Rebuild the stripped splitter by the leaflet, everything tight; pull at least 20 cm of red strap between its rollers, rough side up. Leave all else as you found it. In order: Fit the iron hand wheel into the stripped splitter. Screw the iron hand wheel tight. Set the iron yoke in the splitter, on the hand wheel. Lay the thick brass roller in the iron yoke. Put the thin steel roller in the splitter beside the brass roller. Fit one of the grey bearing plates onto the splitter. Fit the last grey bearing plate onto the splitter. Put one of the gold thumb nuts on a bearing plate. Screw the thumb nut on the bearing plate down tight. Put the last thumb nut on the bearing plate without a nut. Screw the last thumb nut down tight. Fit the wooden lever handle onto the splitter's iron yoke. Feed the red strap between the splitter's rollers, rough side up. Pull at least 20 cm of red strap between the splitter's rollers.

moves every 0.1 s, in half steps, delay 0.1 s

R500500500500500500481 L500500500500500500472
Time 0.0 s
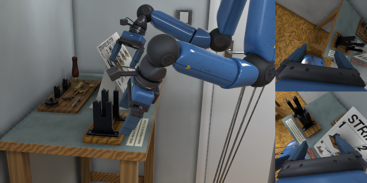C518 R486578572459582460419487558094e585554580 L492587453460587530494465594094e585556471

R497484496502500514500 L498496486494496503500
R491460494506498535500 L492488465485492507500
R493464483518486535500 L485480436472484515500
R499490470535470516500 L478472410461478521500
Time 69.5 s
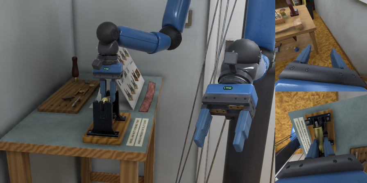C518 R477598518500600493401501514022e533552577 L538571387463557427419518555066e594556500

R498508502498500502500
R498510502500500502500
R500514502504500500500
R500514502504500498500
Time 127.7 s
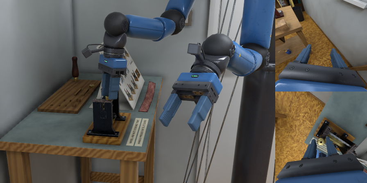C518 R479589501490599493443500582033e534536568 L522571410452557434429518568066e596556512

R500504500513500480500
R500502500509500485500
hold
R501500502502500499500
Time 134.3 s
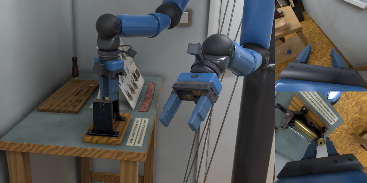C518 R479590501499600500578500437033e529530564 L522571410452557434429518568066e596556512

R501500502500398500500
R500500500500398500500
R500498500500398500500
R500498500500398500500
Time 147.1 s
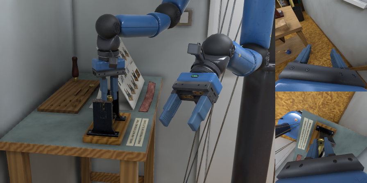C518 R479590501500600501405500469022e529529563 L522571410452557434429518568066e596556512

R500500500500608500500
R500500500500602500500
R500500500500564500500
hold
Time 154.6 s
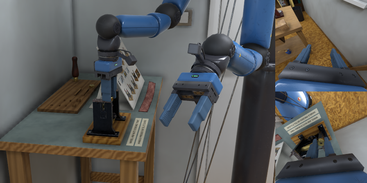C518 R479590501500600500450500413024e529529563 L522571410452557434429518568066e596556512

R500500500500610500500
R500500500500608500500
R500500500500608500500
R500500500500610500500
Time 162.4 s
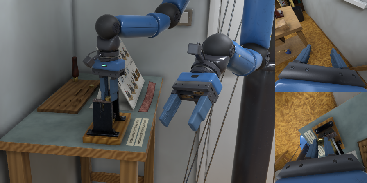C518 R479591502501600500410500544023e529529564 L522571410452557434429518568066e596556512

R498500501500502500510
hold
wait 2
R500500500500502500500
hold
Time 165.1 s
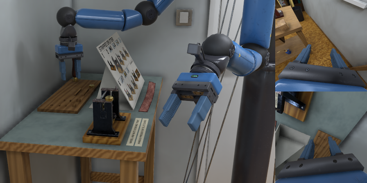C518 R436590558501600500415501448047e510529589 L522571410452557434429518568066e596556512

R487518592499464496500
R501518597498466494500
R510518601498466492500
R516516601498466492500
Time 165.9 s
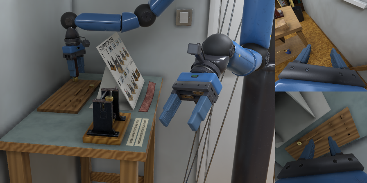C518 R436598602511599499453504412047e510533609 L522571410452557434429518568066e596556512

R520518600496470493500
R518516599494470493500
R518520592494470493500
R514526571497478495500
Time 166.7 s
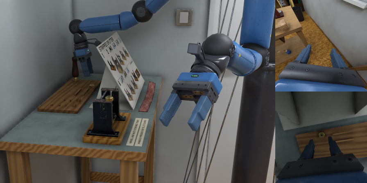C518 R443609635521598497487499401047e507530624 L522571410452557434429518568066e596556512

R499502498
hold
R500500500
hold
hold
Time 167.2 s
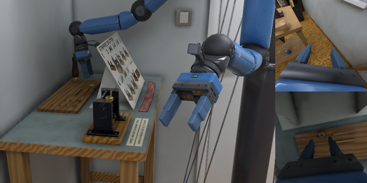C518 R443610635521598497487500401047e506530624 L522571410452557434429518568066e596556512

hold
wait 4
R509532496500498500490
R516562492502498499500
R514558492
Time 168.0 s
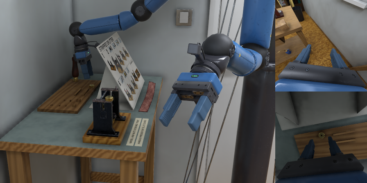C518 R444613635521598497488500401047e506529624 L522571410452557434429518568066e596556512

R507536496500500500500
R504518499
R502508501
hold
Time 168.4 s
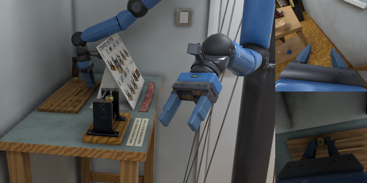C518 R446622634522598498488500401037e502525624 L522571410452557434429518568066e596556512

hold
R500498500500500500463
hold
hold
hold
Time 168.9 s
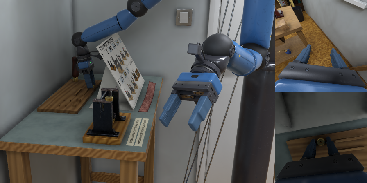C518 R446622634521598498488500401037e502525624 L522571410452557434429518568066e596556512

hold
R502500499
hold
hold
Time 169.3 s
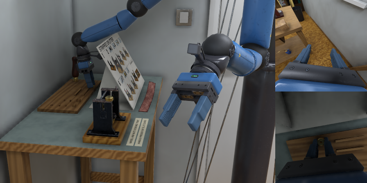C518 R446623634521598498488500401024e502525624 L522571410452557434429518568066e596556512

hold
R496478501
R491454498500498500500
R492438486498490501500
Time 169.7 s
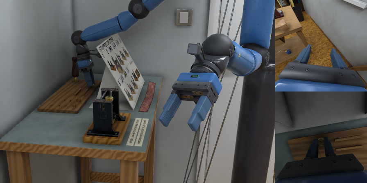C518 R445619634521598498488500401024e504527624 L522571410452557434429518568066e596556512

R491434467496480501500
R488448437492462500500
R482466409487446499500
R479474398486440502500
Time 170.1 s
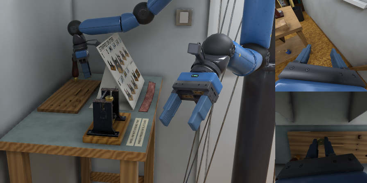C518 R443607623521598498510496401024e508532620 L523571410452557434429518568066e596556512

R479476398486440502500
R479478398486438502500
R479476398486438502500
R482476399486440502500
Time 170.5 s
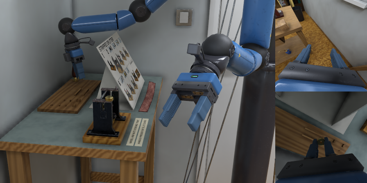C518 R438602600521598498555486418024e504528610 L522571410452557434429518568066e596556512

R482476399486440502500
R482476401486438504500
R487476404485436504500
R499478411485436504500
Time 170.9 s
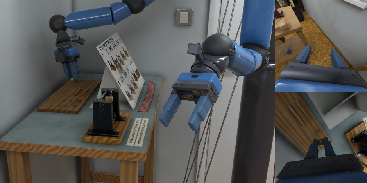C518 R435597578521598498587481454024e498519598 L522571410452557434429518568066e596556513

R511478423486434508500
R524480434486430510500
R537480443485430512500
R549482452485428514500
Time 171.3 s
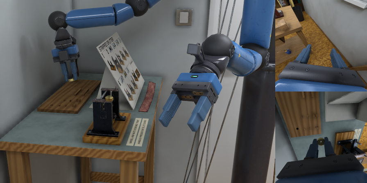C518 R438592561516599497599484506024e501520590 L522571410452557434429518568066e596556512

R559484458488424516500
R562482459490424517500
R562482459492424517500
R564484459494424518500
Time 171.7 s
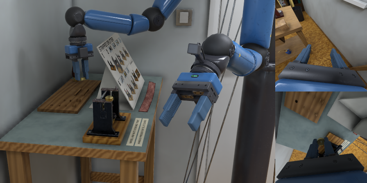C518 R450588552506600494580499560024e517535589 L522571410452557434429518568066e596556512

R562484461496424518500
R562484461498424517500
R562484459501424518500
R562484461503424520500
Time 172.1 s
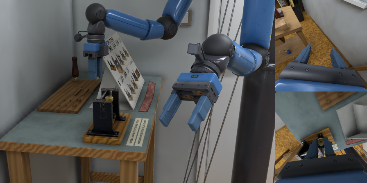C518 R464585543495600492533509594024e531544589 L522571410452557434429518568066e596556512

R562482461503424520500
R560484461505426519500
R556488462507430517500
R542504472507446513500
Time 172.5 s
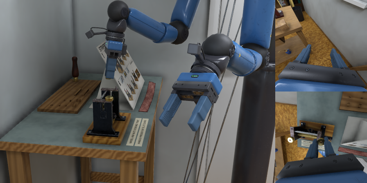C518 R478581534485598490475506597024e542549590 L522571410452557434429518568066e596556512

R528518480504466509500
R514522490502482506500
R503518497501494502500
R501512502
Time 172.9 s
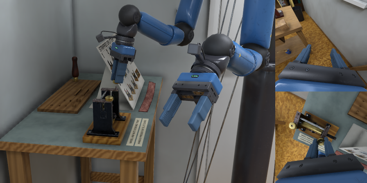C518 R483585530481598489453500588024e548551591 L522571410452557434429518568066e596556512

hold
R500500500
hold
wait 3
R499504502
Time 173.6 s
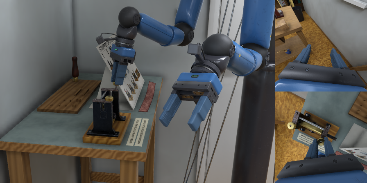C518 R483586530481598489453500588024e548551591 L522571410452557434429518568066e596556512

R499510502
R501514502
R501512502
hold
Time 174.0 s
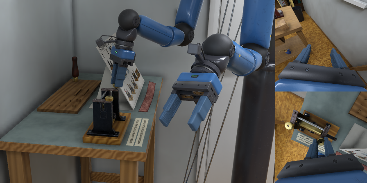C518 R483588530481598490453500588024e548551592 L522571410452557434429518568066e596556512

hold
hold
R500502500
R500504500498500501510
R500502500498500501509
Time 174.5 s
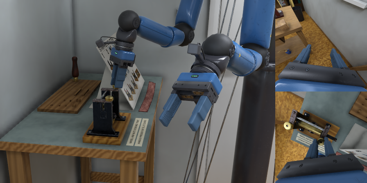C518 R483589531481598489453500588024e548551592 L522571410452557434429518568066e596556512

R500502500500500500500
hold
hold
hold
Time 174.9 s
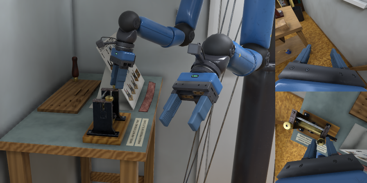C518 R483589531481598489453501588033e549551592 L522571410452557434429518568066e596556512

R500498500501500498500
R501500502506500490500
R500502500511500480500
R500502500514500476500
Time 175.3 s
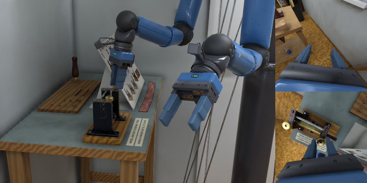C518 R483590531486599492453500588033e547550591 L522571410452557434429518568066e596556512

R499500498514500476500
R500500500509500485500
hold
hold
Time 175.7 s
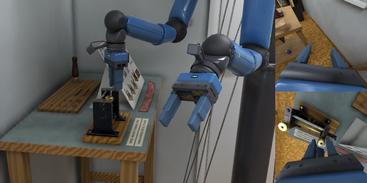C518 R483590530500600500453500588033e540546585 L522571410452558434429518568066e596556512

R502498501500500500467
hold
hold
hold
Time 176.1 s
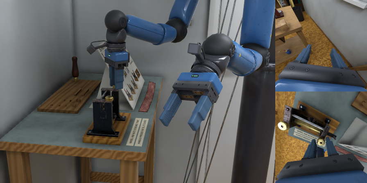C518 R483590531500600500453500588033e540546585 L522571410452557434429518568066e596556512

hold
hold
R500500500500508500500
R500500500500546500500
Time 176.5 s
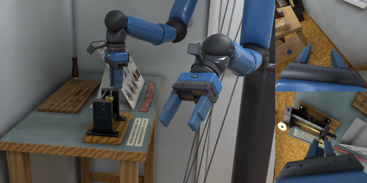C518 R483590531500600500454500589024e540546585 L522571410452557434429518568066e596556512

R500500500500588500500
R500500500500606500500
R500500500500608500500
R500500500500608500500
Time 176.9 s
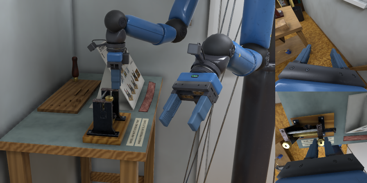C518 R483590531500600500517500599024e539546585 L522571410452557434429518568066e596556512

R500500500500608500500
R500500500500608500500
R500500500500610500500
R500500500500610500500
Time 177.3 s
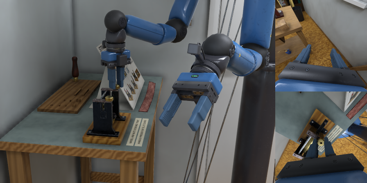C518 R483590531500600500584500554024e539546585 L522571410452557434429518568066e596556512

R500500500500608500500
R500500500500608500500
R500500500500608500500
R500500500500608500500
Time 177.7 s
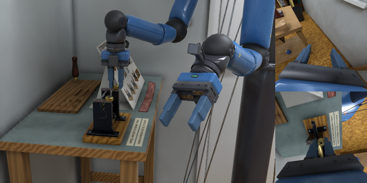C518 R483590531500600500597500475024e540546585 L522571410452557434429518568066e596556512

R500500500500610500500
R500500500500608500500
R500500500500608500500
R500500500500610500500
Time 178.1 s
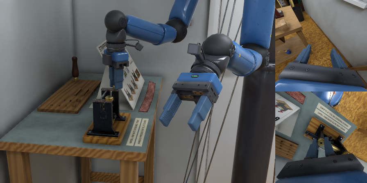C518 R483590531500600500546500411024e540546585 L522571410452557434429518568066e596556512

R500500500500608500500
R500500500500608500500
R500500500500608500500
R500500500500610500500
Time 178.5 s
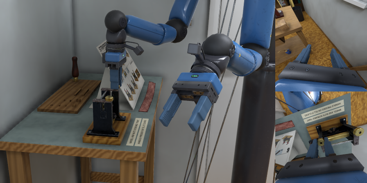C518 R483590531500600500466500406024e540546585 L522571410452557434429518568066e596556512

R500500500500608500500
R500500500500608500500
R500500500500608500500
R500500500500608500500
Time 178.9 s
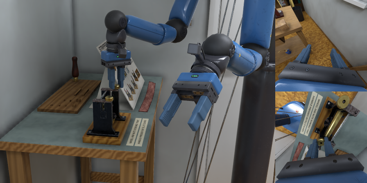C518 R483590531500600500408500462024e540546585 L522571410452557434429518568066e596556512

R500500500500608500500
R500500500500610500500
R500500500500602500500
R500500500500562500500
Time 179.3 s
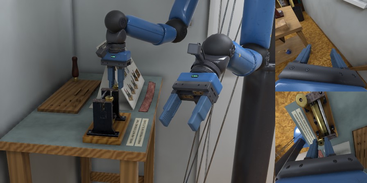C518 R483590531500600500409500542024e540546585 L522571410452557434429518568066e596556512

R500500500500522500500
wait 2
R500500500500498500510
R500500500500500500509
hold
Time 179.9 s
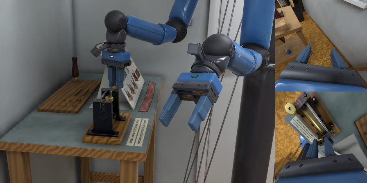C518 R483590531500600500418500558024e540546585 L522571410452557434429518568066e596556512

hold
R500498500500492500500
R500498500500456500500
R500500500500418500500
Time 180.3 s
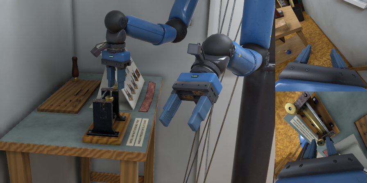C518 R483590531500600500417500556033e540546585 L522571410452557434429518568066e596556512

R500500500500402500500
R500500500500398500500
R500500500500398500500
R501500502500398500500
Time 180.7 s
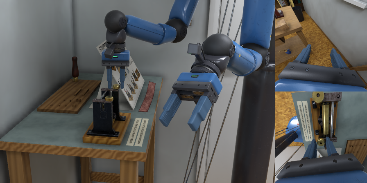C518 R483590530500600500400500490033e540546585 L522571410452557434429518568066e596556512

R501498502500398500500
R500498500500398500500
R500500500499398498500
R500500500499398498500
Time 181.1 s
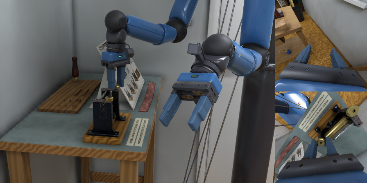C518 R483590531500600500436500423033e540546585 L522571410452557434429518568066e596556512

R500500500500398500500
R500500500500398500500
R502500499500398500500
R500498500500400500500
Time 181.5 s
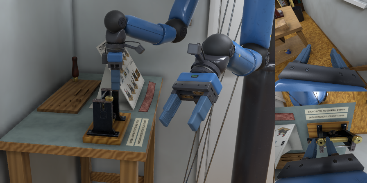C518 R483590531500600500509500400033e539546585 L522571410452557434429518568066e596556512

R500498500500398500500
R501500502500398500500
R501500502500398500500
R500500500500398500500
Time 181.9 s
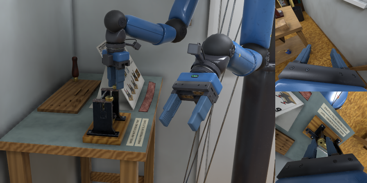C518 R483590531500600500576500435033e539546585 L522571410452557434429518568066e596556512

R500500500500398500500
R500500500500398500500
R500498500500398500500
R500498500500398500500
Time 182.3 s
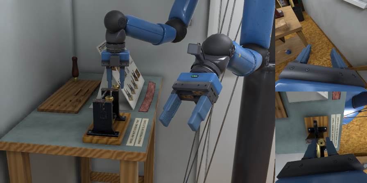C518 R483590531500600500600500508033e539546585 L522571410452557434429518568066e596556512

R502500499500398500500
R502500499498400501500
R500500500498400501500
R501500502500398500500
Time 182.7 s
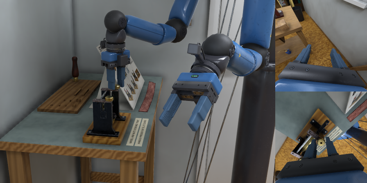C518 R483590530500600500565500576033e540546585 L522571410452557434429518568066e596556512

R501500502500398500500
R500498500500398500500
R500498500500398500500
R500500500500404500500
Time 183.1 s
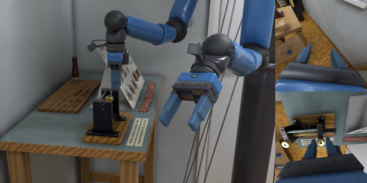C518 R483590531500600500493500600033e539546585 L522571410452557434429518568066e596556512

R500500500500442500500
hold
hold
R500500500500500500500
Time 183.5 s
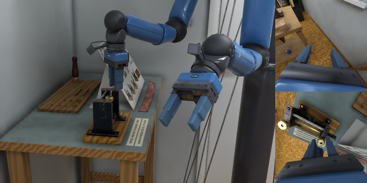C518 R483590531500600500450500587033e539546585 L522571410452557434429518568066e596556512

hold
R500500500500500500467
hold
hold
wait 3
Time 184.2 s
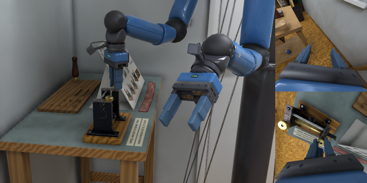C518 R483590530500600500450500587023e539546585 L522571410452557434429518568066e596556512

R501498502500508500500
R501498502500546500500
R500500500500588500500
R500500500501606502500
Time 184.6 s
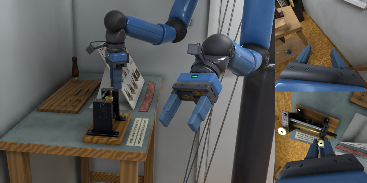C518 R483590531500600500473500596022e539546585 L522571410452557434429518568066e596556512

R500498500501608502500
R500500500500608500500
R500500500500608500500
R500500500500608500500
